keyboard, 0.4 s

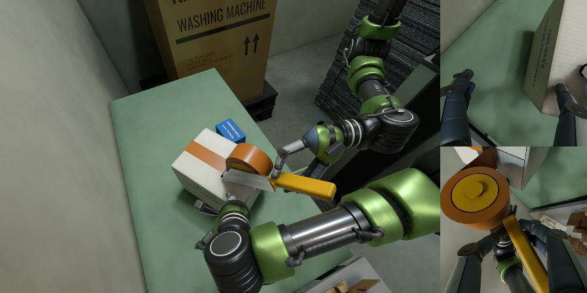R 119 422 186, -72 55 -43, 70 58 -42, 18, tips 0 -16 145, 12 15 146, -12 21 147. L -39 551 124, -33 92 20, 46 -3 89, 126, tips 0 79 143, 12 -74 147, -12 -73 147. Base. Camera 1553, -4 84 55, 100 5 0

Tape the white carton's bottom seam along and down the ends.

R> d39 f7 s26 i1 j2 x15 L> x7 thumb 0 -3 1
